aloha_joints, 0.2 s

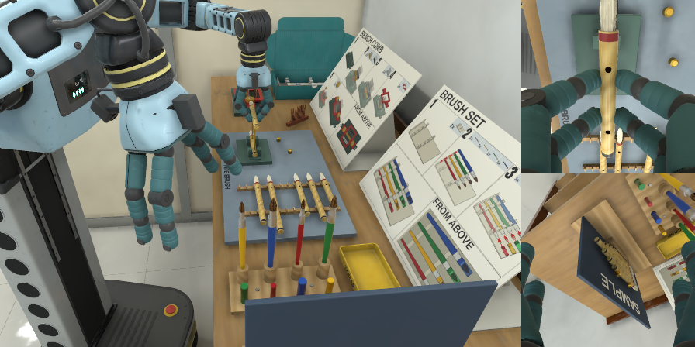R joints 113 79 -86 124 98 -99 -24, 410 -305 305, 26 0 -97, 33 94 9, 112, tips 19 -66 131, 19 66 131, -19 66 131, -19 -66 131. L joints 58 69 -59 125 80 -96 -113, 393 262 134, 2 1 -100, 97 25 2, 7, tips 19 11 129, 19 -11 129, -19 -11 129, -19 11 130. Torso joints 689. Base. Camera 532 -643 583, -11 81 -57, 99 14 2
[1.011, 1.207, -1.037, 2.183, 1.396, -1.677, -1.979, 0.06, 0.019, 0.011, 0.129, 0.019, -0.011, 0.129, -0.019, -0.011, 0.129, -0.019, 0.011, 0.130, 1.975, 1.385, -1.502, 2.172, 1.708, -1.725, -0.427, 1.00, 0.019, -0.066, 0.131, 0.019, 0.066, 0.131, -0.019, 0.066, 0.131, -0.019, -0.066, 0.131, 0.689, 0.000, 0.000, 0.000]

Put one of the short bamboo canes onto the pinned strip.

[0.993, 1.206, -1.050, 2.181, 1.374, -1.657, -1.980, 0.00, 0.019, -0.006, 0.120, 0.019, 0.016, 0.113, -0.019, 0.017, 0.112, -0.019, -0.016, 0.113, 1.975, 1.385, -1.502, 2.171, 1.708, -1.725, -0.427, 1.00, 0.019, -0.066, 0.131, 0.019, 0.066, 0.131, -0.019, 0.066, 0.131, -0.019, -0.066, 0.131, 0.689, 0.000, 0.000, 0.000]
